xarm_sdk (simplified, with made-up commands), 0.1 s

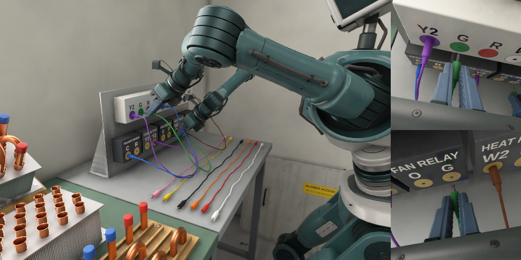R 608 -21 934, 70 1 -71, 1 -100 -1, 10. L 607 156 1064, 70 0 -71, -1 -100 -1, 10. Base. Camera 118 815 1253, 42 -86 -30, -89 -45 2
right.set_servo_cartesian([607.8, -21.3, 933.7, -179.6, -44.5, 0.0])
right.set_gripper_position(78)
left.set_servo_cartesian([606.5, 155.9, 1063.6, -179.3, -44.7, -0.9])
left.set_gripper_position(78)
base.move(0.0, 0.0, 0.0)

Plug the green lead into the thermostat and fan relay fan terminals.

right.set_servo_cartesian([610.0, -20.7, 934.7, -179.6, -44.5, 0.0])
right.set_gripper_position(0)
left.set_servo_cartesian([609.7, 156.4, 1064.6, -179.2, -44.7, -0.8])
left.set_gripper_position(0)
